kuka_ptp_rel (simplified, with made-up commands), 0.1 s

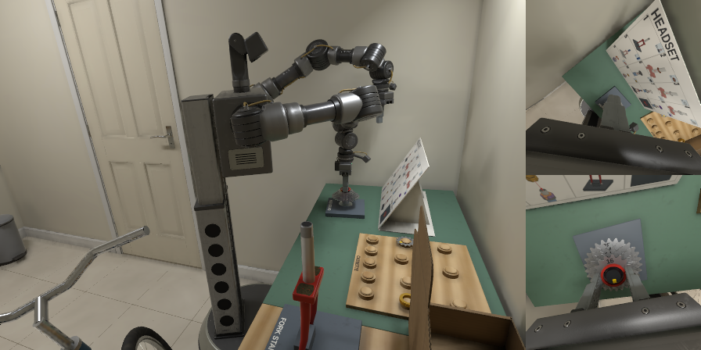R joints 96 -7 -113 93 -66 5 29, 451 33 870, 0 0 -100, -33 -94 0, 42. L joints 124 2 -131 63 -71 47 -16, 631 140 1124, 0 0 -100, 30 -95 0, 0. Torso joints 734. Base. Camera 79 -1183 1390, 2 94 -33, 100 -5 -8

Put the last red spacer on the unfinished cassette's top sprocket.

R: PTP_REL {A1 -0.22, A2 -0.08, A3 -0.13, A4 -0.23, A5 0.09, A6 -0.13, A7 -0.13}
R: GRIP(30.8)
